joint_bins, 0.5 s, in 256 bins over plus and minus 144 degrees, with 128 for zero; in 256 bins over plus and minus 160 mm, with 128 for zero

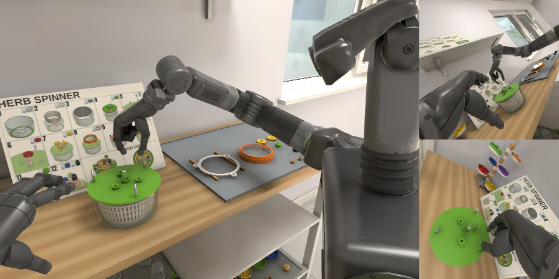R joints 106 40 -68 98 74 -84 37, 577 -142 156, 4 1 -100, 94 33 4, 15, tips 15 26 125, 15 68 126, 6 43 74, -10 40 66, -21 39 60. L joints 122 65 -111 98 7 48 90, 504 159 181, 15 -75 -64, -12 63 -77, 96, tips 15 12 123, 21 -106 124, 4 -106 125, -13 -107 122, -28 -104 102. Torso joints 175. Base. Camera 182 385 467, 30 -86 -40, -94 -34 2

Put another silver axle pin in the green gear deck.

127 145 131 143 134 127 129 40 128 128 128 128 128 128 128 128 128 128 128 128 128 128 128 128 128 128 128 128 128 128 255 128 128 128 128 128 128 128 128 128 128 128 128 128 128 128 128 128 128 128
